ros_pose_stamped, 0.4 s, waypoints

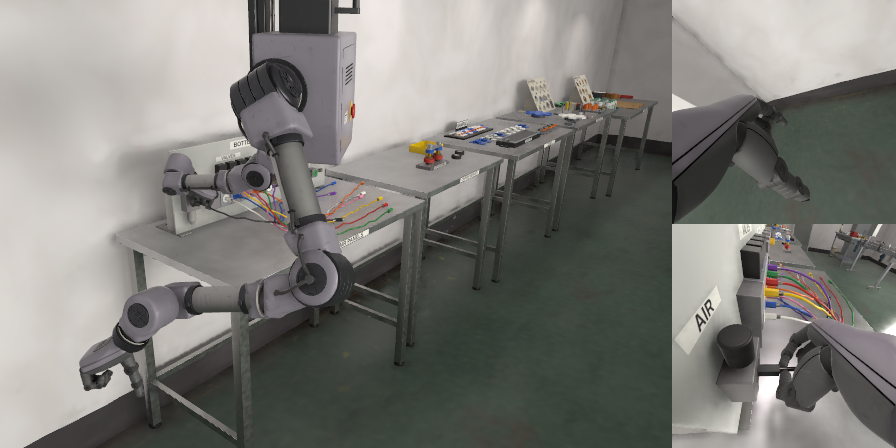R 489 -539 116, 32 -29 -90, -77 -63 -7, 0, tips 14 38 108, 21 54 111, 5 45 64, -12 42 57, -28 39 52. L 316 389 65, 1 -2 -100, -100 -5 -1, 64, tips 15 9 124, 25 -97 126, 5 -44 74, -11 -40 66, -27 -38 60. Base. Camera -229 1215 764, 12 -93 -36, -99 -14 2
right_pose: {position: {x: 0.4893, y: -0.5393, z: 0.1162}, orientation: {x: 0.877, y: -0.425, z: 0.213, w: 0.064}}
right_gripper: {position: 0.0000}
right_thumb: {thumb_x: 0.0141, thumb_y: 0.0376, thumb_z: 0.1075}
right_index: {index_x: 0.0214, index_y: 0.0540, index_z: 0.1110}
right_middle: {middle_x: 0.0050, middle_y: 0.0445, middle_z: 0.0641}
right_ring: {ring_x: -0.0117, ring_y: 0.0424, ring_z: 0.0569}
right_little: {little_x: -0.0276, little_y: 0.0394, little_z: 0.0517}
left_pose: {position: {x: 0.3165, y: 0.3890, z: 0.0650}, orientation: {x: 0.726, y: -0.688, z: 0.008, w: 0.004}}
left_gripper: {position: 0.0639}
left_thumb: {thumb_x: 0.0151, thumb_y: 0.0087, thumb_z: 0.1237}
left_index: {index_x: 0.0251, index_y: -0.0968, index_z: 0.1255}
left_middle: {middle_x: 0.0050, middle_y: -0.0436, middle_z: 0.0745}
left_ring: {ring_x: -0.0113, ring_y: -0.0397, ring_z: 0.0664}
left_little: {little_x: -0.0270, little_y: -0.0376, little_z: 0.0599}
base: {forward: 0.0000, left: 0.0000, turn_left: 0.000}

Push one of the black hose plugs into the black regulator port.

right_pose: {position: {x: 0.4854, y: -0.5352, z: 0.1233}, orientation: {x: 0.877, y: -0.425, z: 0.213, w: 0.064}}
right_gripper: {position: 0.0121}
right_thumb: {thumb_x: 0.0153, thumb_y: 0.0278, thumb_z: 0.1079}
right_index: {index_x: 0.0227, index_y: 0.0660, index_z: 0.1093}
right_middle: {middle_x: 0.0050, middle_y: 0.0431, middle_z: 0.0734}
right_ring: {ring_x: -0.0115, ring_y: 0.0401, ring_z: 0.0649}
right_little: {little_x: -0.0274, little_y: 0.0378, little_z: 0.0591}
left_pose: {position: {x: 0.3507, y: 0.3746, z: 0.0792}, orientation: {x: 0.828, y: -0.557, z: 0.055, w: 0.037}}
left_gripper: {position: 0.0405}
left_thumb: {thumb_x: 0.0152, thumb_y: -0.0079, thumb_z: 0.1179}
left_index: {index_x: 0.0234, index_y: -0.0796, index_z: 0.1121}
left_middle: {middle_x: 0.0050, middle_y: -0.0433, middle_z: 0.0746}
left_ring: {ring_x: -0.0114, ring_y: -0.0394, ring_z: 0.0670}
left_little: {little_x: -0.0267, little_y: -0.0375, little_z: 0.0603}
